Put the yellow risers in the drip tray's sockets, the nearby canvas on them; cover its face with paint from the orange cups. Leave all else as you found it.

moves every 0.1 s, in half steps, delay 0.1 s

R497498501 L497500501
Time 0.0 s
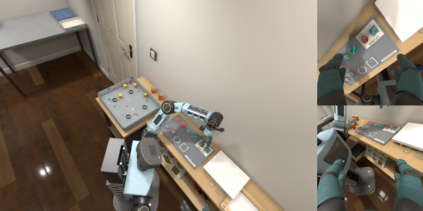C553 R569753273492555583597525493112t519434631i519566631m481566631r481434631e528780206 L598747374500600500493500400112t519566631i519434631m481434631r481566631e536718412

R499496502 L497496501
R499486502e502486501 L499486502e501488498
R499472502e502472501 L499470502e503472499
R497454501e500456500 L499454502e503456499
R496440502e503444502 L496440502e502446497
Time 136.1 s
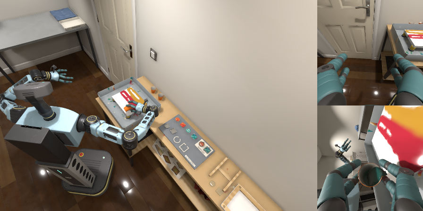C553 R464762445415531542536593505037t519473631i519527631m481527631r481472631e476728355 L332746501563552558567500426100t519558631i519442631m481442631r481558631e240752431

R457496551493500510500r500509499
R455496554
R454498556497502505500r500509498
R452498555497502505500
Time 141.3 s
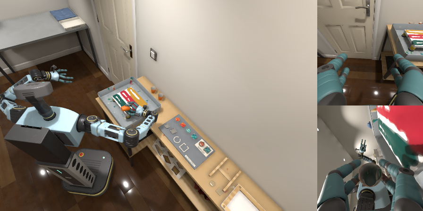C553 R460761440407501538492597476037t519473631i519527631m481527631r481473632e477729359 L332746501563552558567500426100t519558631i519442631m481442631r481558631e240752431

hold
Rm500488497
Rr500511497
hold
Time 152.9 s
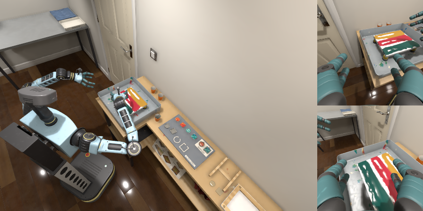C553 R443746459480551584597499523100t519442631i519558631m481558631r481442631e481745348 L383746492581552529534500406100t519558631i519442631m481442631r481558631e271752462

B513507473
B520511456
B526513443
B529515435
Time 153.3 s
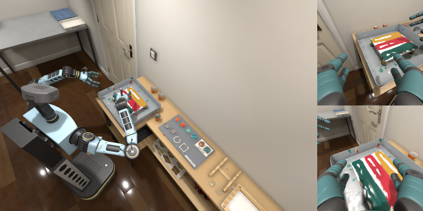C553 R450746458487551585599499516100t519442631i519558631m481558631r481442631e480745344 L392746495583551523527500404100t519558631i519442631m481442631r481558631e279752474

B531515431
B530515432
B528514439
B523512449
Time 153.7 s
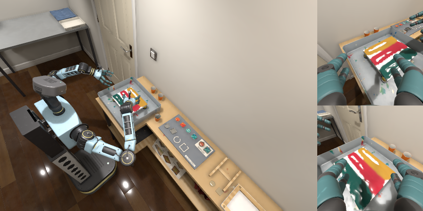C553 R468746452504552586600499496100t519442631i519558631m481558631r481442631e474745333 L419746500585552506507500400100t519558631i519442631m481442631r481558631e303752501

B517508462
B509505478
R497498493
hold
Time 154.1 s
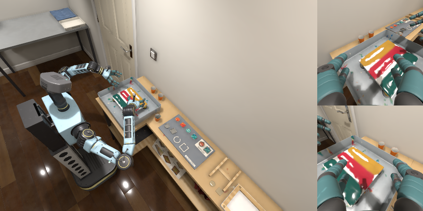C553 R478746446514552585599500484100t519442631i519558631m481558631r481442631e469745327 L435746499586552496495500400100t519558631i519442631m481442631r481558631e320752515

hold
hold
hold
hold
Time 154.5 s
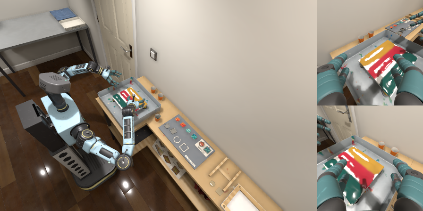C553 R478746446514551585599499484100t519442631i519558631m481558631r481442631e469745327 L434746499586552496495500400100t519558631i519442631m481442631r481558631e320752514

hold
hold
R501498498496490499500 L500498500502510504500
R504500501491476499500 L502500501504522508500
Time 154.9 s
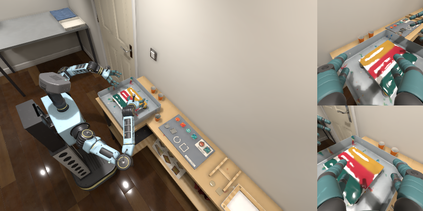C553 R477746446514551585599499484100t519442631i519558631m481558631r481442631e469745327 L434746499586552496495500400100t519558631i519442631m481442631r481558631e320752514

R507498500486462496500 L503498502506538513500
R509498501482450495500 L505498503508550517500
R509496501480444494500 L505496503508556520500
R509496501478440493500 L506496502510560521500
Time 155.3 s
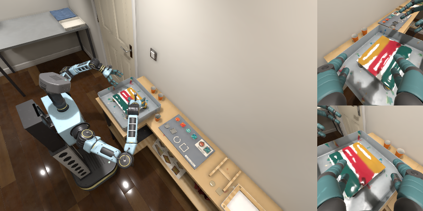C553 R479747446498558581600497504100t519442631i519558631m481558631r481442631e471745331 L435746500579558481475503403100t519558631i519442631m481442631r481558631e324752515

R507496500478438493500 L506498502510562521500
R507500500477436495500 L506502499511564519500
R506518502477436495500 L506520499511562519500
R505542503477438495500 L506544499511560519500
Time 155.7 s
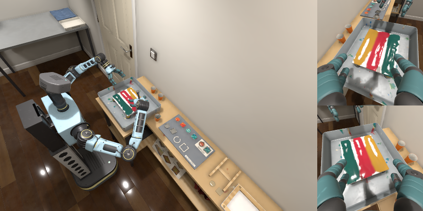C553 R480747446477567571594496533100t519442631i519558631m481558631r481442631e474746341 L436746500565567463448503415100t519558631i519442631m481442631r481558631e336751516

R503576502482450495500 L506576499508548517500
R502600501486464496500 L503600499507536512500
R501602498492478497500 L501602498504522508500
R499586497 L498586499
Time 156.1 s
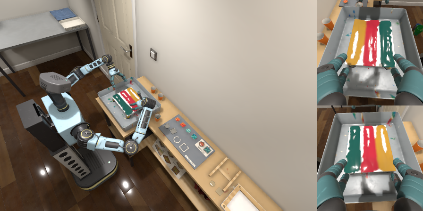C553 R480756446460574554580499560100t519442631i519558631m481558631r481442631e476747352 L437757500545574450426501433100t519558631i519442631m481442631r481558631e345752515

R498556496 L498556499
hold
R498512499
hold
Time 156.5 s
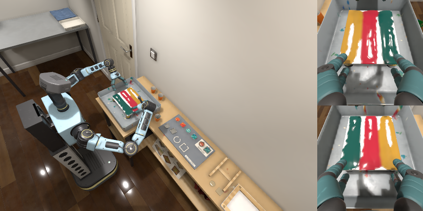C553 R480768446458575551577500563100t519442631i519558631m481558631r481442631e475751351 L437768500542575449422500437100t519558631i519442631m481442631r481558631e344756514

hold
hold
R498516499 L501518496
R498534499 L502536494
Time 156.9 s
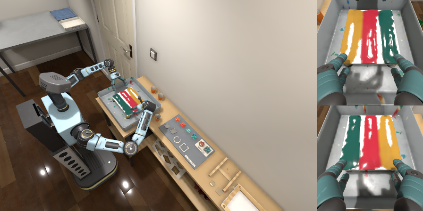C553 R481768446458575551577500563100t519442631i519558631m481558631r481442631e475751351 L437768500542575449423500437100t519558631i519442631m481442631r481558631e344756514

R498548499 L503550492
R497550501 L503550492
R493540503 L503542492
R491530506 L504530491
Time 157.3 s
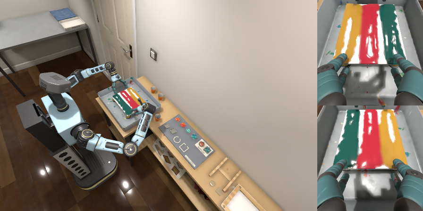C553 R480775446458575551577500563100t519442631i519558631m481558631r481442631e474754350 L437775499542575449423500437100t519558631i519442631m481442631r481558631e343758513

R489516510 L508518488
R488508511 L509508487
R488502511 L509502487
R489500510 L508500488
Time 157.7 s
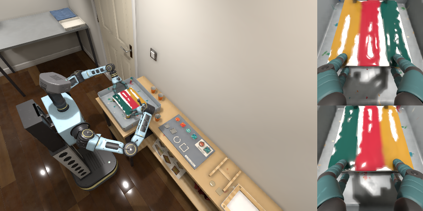C553 R479778448458575551577500563100t519442631i519558631m481558631r481442631e474755351 L439778497542575449423500437100t519558631i519442631m481442631r481558631e343760513

R490500508 L507498490
R490496508 L505496489
R490484508500500500500 L505484489
R490468508 L505468489
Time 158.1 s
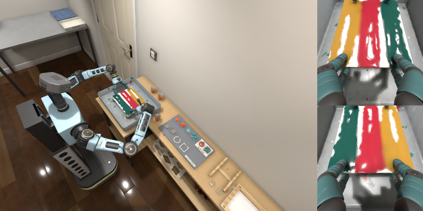C553 R479778448459576550578500563100t519442631i519558631m481558631r481442631e474755351 L439778497541576450423500436100t519558631i519442631m481442631r481559631e344760513

R488448507 L502448487
R483432503 L498432484
R473418497 L488418478m500499499
R462410489m500501500 L476410470
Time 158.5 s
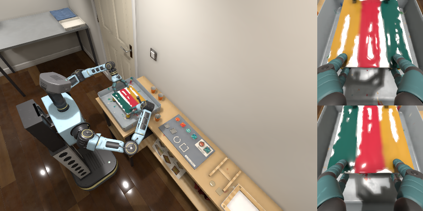C553 R478771448459577550578500563100t519442631i519558631m481557631r481441631e475753352 L439771496541576450423500436100t519558631i519442631m481442631r481558631e345757513

R452414483 L466414464
R447424479r500502501 L463424461m500499500r500499501
R453440481 L468442465r500498501
R461456486 L476456470
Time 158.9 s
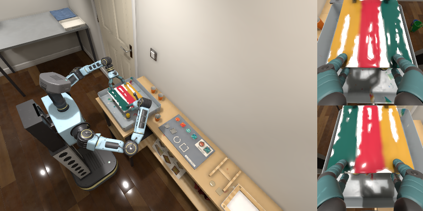C553 R473758445460577550578500563100t519442631i519558631m481557631r481441631e475749351 L433758493541576450423500436100t519558631i519442631m481443631r481559631e344753515

R473472494 L487472477m500498500
R480486501
R485494505 Lr500498501
hold
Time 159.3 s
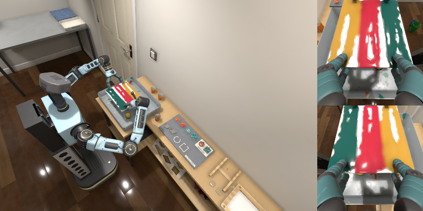C553 R470754443459577550577500563100t519442631i519558631m481558631r481442631e476747349 L430754491541576450423500437100t519558631i519442631m481442631r481558631e343751515

hold
hold
R487498506509500494500m500501501 L503498488504500491500m500499501
R486496503517500485500 L503496485512500482500
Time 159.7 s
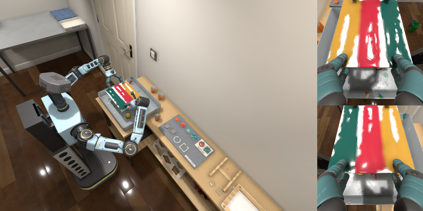C553 R470753442459577550577500563100t519442631i519558631m481558631r481442631e476747349 L430753491541576450422500437100t519558631i519442631m481442631r481558631e343751515

R484494502524500478500 L499494483519500472500
R483492501529500471500e492500454 L498492482522500467500
R482492502532500466500 L496492481525500462500
R480492501534500463500 L498494482529502459500r500499500
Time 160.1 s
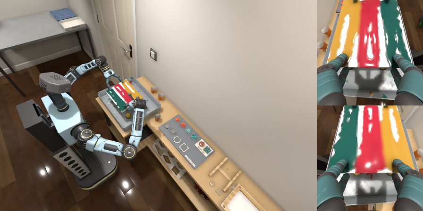C553 R469753442470575558576483562100t519442631i519558631m481559632r481443631e475747344 L430753490551575458424517438100t519558631i519442631m481441632r481557631e338752516

R480492501537498462500 L498494482531502456500
R480494501538498460500m500500499 L498494482531502456500
R482494502535498461500 L498494482530502458500
R482496502534498463500 L498496482529502459500m500500499
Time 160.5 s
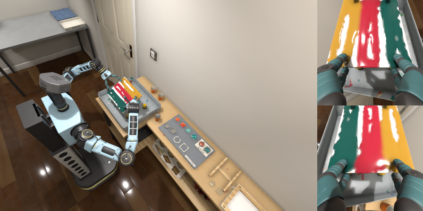C553 R468752441486569571570456556100t519442631i519558631m481559631r481442631e472747334 L429752490567569471430544443100t519558631i519442631m481441631r481557631e329753515

R482496502531498468500 L498496482526502464500
R483498503528496473500r500501500 L499498483521502468500m500501499
R485498505519498482500 L501496484514502478500m500501500r500500501
hold
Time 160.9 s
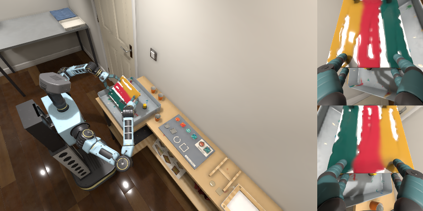C553 R468751441497559581560436549100t519442631i519558631m481558631r481442631e468746326 L428751489578559481440564451100t519558631i519442631m481442630r481558631e319753514

R488498507
L505500489m500500501
Rm500500501
Lr500498500
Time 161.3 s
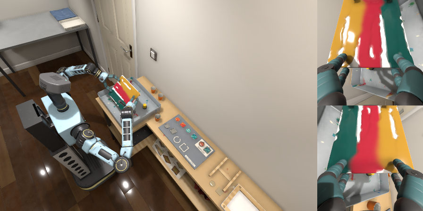C553 R467751441500557582558433547100t519442631i519558631m481558631r481441631e467745324 L428751489580557483442567453100t519558631i519442631m481442631r481559631e317752514

hold
hold
hold
hold
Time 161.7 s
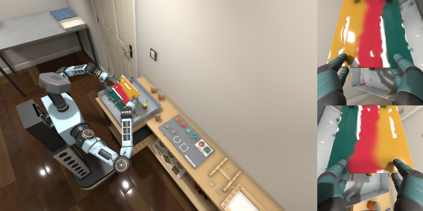C553 R467751441500557582558433547100t519442631i519558631m481558631r481442631e467745323 L428751489580557483442567453100t519558631i519442631m481442631r481558631e317752514

Rr500502501
hold
hold
Rm500499500 Lr500498501
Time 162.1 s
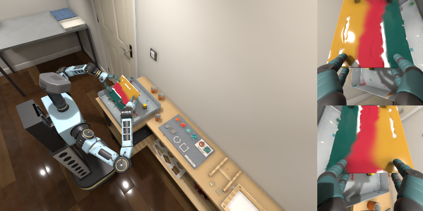C553 R467751441500557582558433547100t519442631i519558631m481558631r481442631e467745323 L428751489580557483442567453100t519558631i519442631m481442631r481558631e317752514

hold
hold
Rr500502502
hold
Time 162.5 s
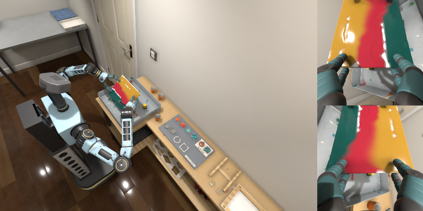C553 R467751441500557582558433547100t519442631i519558631m481558631r481441631e467745323 L428751489580557483442567453100t519558631i519442631m481442631r481558631e317752514

hold
hold
hold
Rr500503500
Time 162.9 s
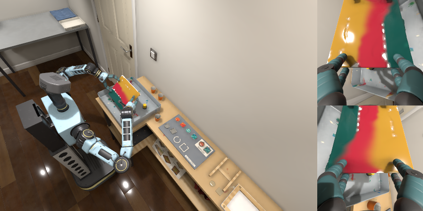C553 R467751441500557582558433547100t519442631i519558631m481558631r481441632e467745323 L428751489580557483442567453100t519558631i519442631m481442631r481558631e317752514

hold
hold
Rm500500501 Lr500498501
Lr500498502
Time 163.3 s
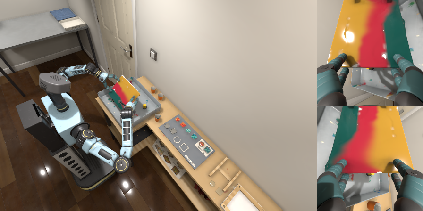C553 R467751441500557582558433547100t519442631i519558631m481558631r481441631e467745323 L428751489580557483442567453100t519558631i519442631m481442631r481558631e317752514

Rr500503501
hold
hold
hold
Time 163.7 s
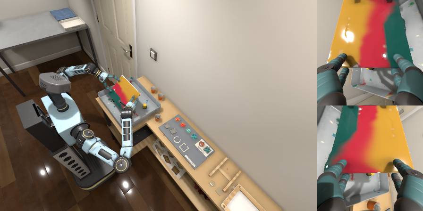C553 R467751441500557582558433547100t519442631i519558631m481558631r481442631e467745323 L428751489580557483442567453100t519558631i519442631m481442631r481558632e317752514

Rm500499500 Lr500498500
hold
hold
hold
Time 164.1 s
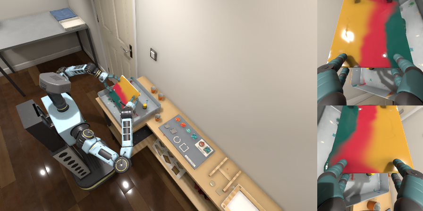C553 R467751441500557582558433547100t519442631i519558631m481558631r481442631e467745323 L428751489580557483442567453100t519558631i519442631m481442631r481558632e317752514

hold
hold
Lr500497500
Rr500503501
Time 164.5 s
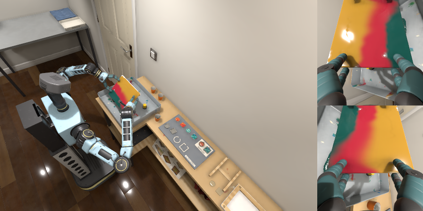C553 R467751441500557582558433547100t519442631i519558631m481558631r481442631e467745323 L428751489580557483442567453100t519558631i519442631m481442631r481558631e317752514

hold
hold
Lr500498501
Lm500501500
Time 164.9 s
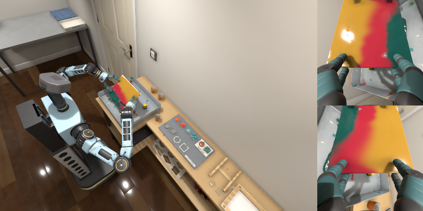C553 R467751441500557582558433547100t519442631i519558631m481558631r481442631e467745323 L428751489580557483442567453100t519558631i519442631m481441631r481558631e317752514

Rr500504501
hold
Lm500501501
hold
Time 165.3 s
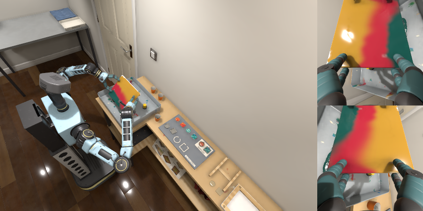C553 R467751441500557582558433547100t519442631i519558631m481558631r481442631e467745323 L428751489580557483442567453100t519558631i519442631m481442631r481558631e317752514

hold
Lm500502501
Lr500498501
hold
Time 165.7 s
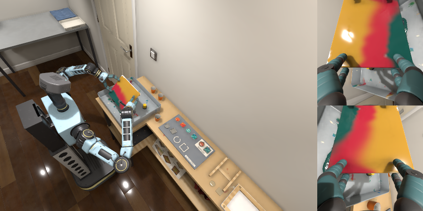C553 R467751441500557582558433547100t519442631i519558631m481558631r481442631e467745323 L428751489580557483442567453100t519558631i519442631m481442631r481558631e317752514

hold
hold
hold
hold
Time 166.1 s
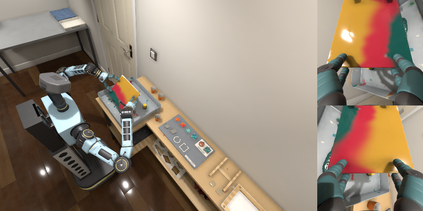C553 R467751441500557582558433547100t519442631i519558631m481558631r481442631e467745323 L428751489580557483442567453100t519558631i519442631m481442631r481558631e317752514

hold
hold
Rm500498501
Lr500498501
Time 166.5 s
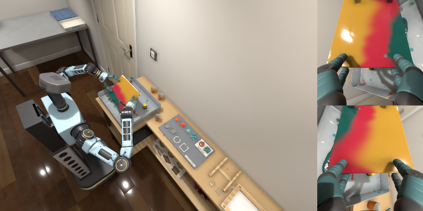C553 R467751441500557582558433547100t519442631i519558631m481558631r481442631e467745323 L428751489580557483442567453100t519558631i519442631m481442631r481558631e317752514

Lr500498502
Lm500502500
hold
Lr500497501
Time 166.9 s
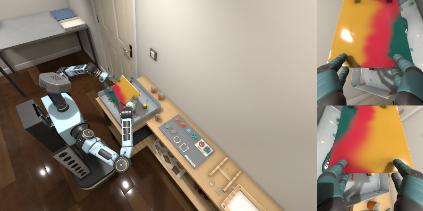C553 R467751441500557582558433547100t519442631i519558631m481558631r481442631e467745323 L428751489580557483442567453100t519558631i519442631m481442631r481558632e317752514

hold
hold
hold
hold
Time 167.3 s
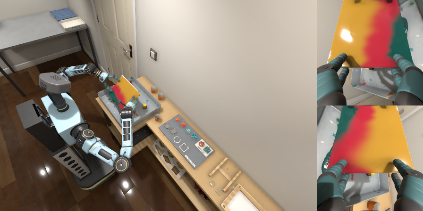C553 R467751441500557582558433547100t519442631i519558631m481558631r481442631e467745323 L428751489580557483442567453100t519558631i519442631m481442631r481559632e317752514

Lm500501501r500496500
hold
hold
hold
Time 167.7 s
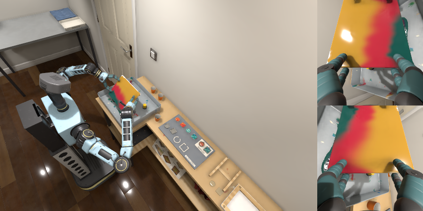C553 R467751441500557582558433547100t519442631i519558631m481558631r481442631e467745323 L428751489580557483442567453100t519558631i519442631m481442631r481558631e317752514

hold
hold
Rm500497500
hold
